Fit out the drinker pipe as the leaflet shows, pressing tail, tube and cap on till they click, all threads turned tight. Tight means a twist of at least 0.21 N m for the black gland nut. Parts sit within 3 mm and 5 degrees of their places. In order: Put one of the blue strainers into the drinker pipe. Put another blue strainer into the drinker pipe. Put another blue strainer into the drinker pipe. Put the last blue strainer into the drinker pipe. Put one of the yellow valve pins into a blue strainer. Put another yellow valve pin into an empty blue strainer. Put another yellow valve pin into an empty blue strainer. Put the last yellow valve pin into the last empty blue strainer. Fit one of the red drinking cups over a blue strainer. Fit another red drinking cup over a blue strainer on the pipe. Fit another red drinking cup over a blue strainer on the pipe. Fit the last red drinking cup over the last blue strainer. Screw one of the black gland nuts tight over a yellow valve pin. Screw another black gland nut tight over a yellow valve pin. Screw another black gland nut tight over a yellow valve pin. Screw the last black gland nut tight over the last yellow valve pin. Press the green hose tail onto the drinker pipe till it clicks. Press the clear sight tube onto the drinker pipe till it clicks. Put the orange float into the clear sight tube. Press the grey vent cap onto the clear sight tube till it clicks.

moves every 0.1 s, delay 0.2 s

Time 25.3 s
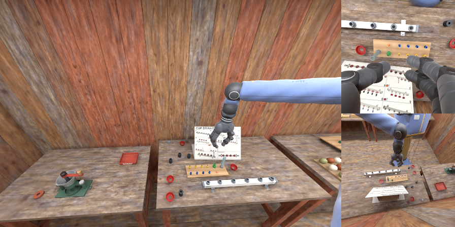C530 R577641391500600499400500493028t500474677i515524678m485524678e662530330

R499549499
R499554499501500500500
R500557499e495522513
R500557499e493521514
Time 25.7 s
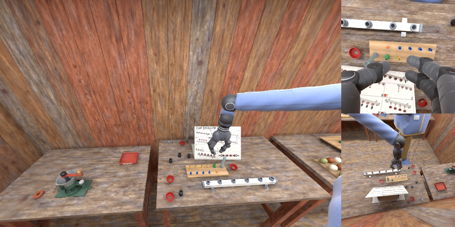C530 R576661391500600499400500493028t500474677i515524678m485524678e660536335

R499556499e493523514
R499555498e492524514
R499549498
R500541499502500500500
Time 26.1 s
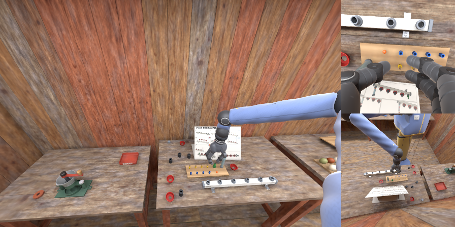C530 R576687391500600499400500493028t500474677i515524678m485524678e655545343

R500530499e498522505
R499518499501500500500e503521500
R499508498e505516497
hold
